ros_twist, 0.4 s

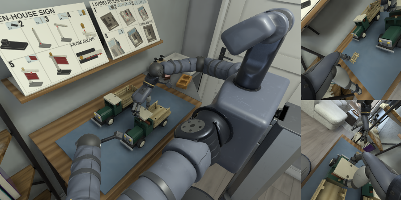R 437 44 193, 0 0 -100, 3 100 0, 55, tips 15 13 125, 24 83 126, 7 83 125, -10 43 56, -22 42 51. L 421 349 164, 0 -1 -100, -94 34 -1, 96, tips 15 11 123, 23 -104 125, 7 -106 126, -10 -40 66, -21 -39 59. Base. Camera -21 541 820, 49 -60 -63, -75 -66 5

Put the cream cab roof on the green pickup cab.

right_twist: {linear: {x: -0.012, y: -0.015, z: -0.059}, angular: {x: -0.02, y: -0.01, z: 0.11}}
right_gripper: {position: 0.041}
right_thumb: {thumb_x: 0.000, thumb_y: 0.000, thumb_z: 0.000}
right_index: {index_x: 0.000, index_y: 0.000, index_z: 0.000}
right_middle: {middle_x: 0.000, middle_y: 0.000, middle_z: 0.000}
right_ring: {ring_x: 0.000, ring_y: 0.000, ring_z: 0.000}
right_little: {little_x: 0.000, little_y: 0.000, little_z: 0.000}
left_twist: {linear: {x: 0.000, y: 0.000, z: 0.000}, angular: {x: 0.00, y: 0.00, z: 0.00}}
left_gripper: {position: 0.096}
left_thumb: {thumb_x: 0.000, thumb_y: 0.000, thumb_z: 0.000}
left_index: {index_x: 0.000, index_y: 0.000, index_z: 0.000}
left_middle: {middle_x: 0.000, middle_y: 0.000, middle_z: 0.000}
left_ring: {ring_x: 0.000, ring_y: 0.000, ring_z: 0.000}
left_little: {little_x: 0.000, little_y: 0.000, little_z: 0.000}
cmd_vel: {linear: {x: 0.000, y: 0.000}, angular: {z: 0.000}}
